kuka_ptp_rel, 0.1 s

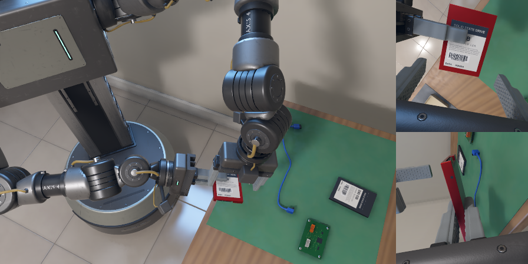R joints 59 -12 -79 74 -13 -22 -42, 523 336 896, 34 90 -27, 9 -31 -95, 9. L joints -52 140 38 90 -50 39 121, 565 352 952, 0 -28 -96, 34 90 -26, 94. Torso joints 643. Camera 849 222 1674, -52 12 -85, 33 94 -7

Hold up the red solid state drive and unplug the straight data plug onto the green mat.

R: GRIP(0.1)
L: PTP_REL {A1 -0.13, A2 0.15, A3 -0.03, A4 -0.22, A5 -0.05, A6 0.14, A7 0.13}
